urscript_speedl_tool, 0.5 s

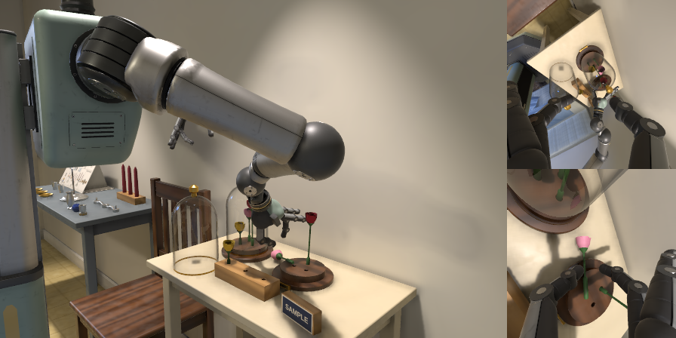R 68 367 1042, 32 81 48, 78 -52 35, 23, tips 0 -21 145, 23 101 131, 0 19 147, -23 101 131. L -184 87 1283, 40 87 -29, 91 -35 21, 55, tips 0 37 145, 23 -103 129, 0 -35 146, -23 -102 129. Base. Camera 465, 0 15 99, 100 1 0

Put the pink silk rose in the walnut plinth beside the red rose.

speedl(in_tool([-0.014, -0.024, 0.083, 0.00, 0.00, 0.00]), a=5) # right
rq_move(209) # right
set_thumb([0.000, 0.000, 0.000]) # right
set_index([0.000, 0.000, 0.000]) # right
set_middle([0.000, 0.000, 0.000]) # right
set_ring([0.000, 0.000, 0.000]) # right
speedl(in_tool([0.000, 0.000, 0.000, 0.00, 0.00, 0.00]), a=5) # left
rq_move(144) # left
set_thumb([0.000, 0.000, 0.000]) # left
set_index([0.000, 0.000, 0.000]) # left
set_middle([0.000, 0.000, 0.000]) # left
set_ring([0.000, 0.000, 0.000]) # left
set_base([0.000, 0.000, 0.000])
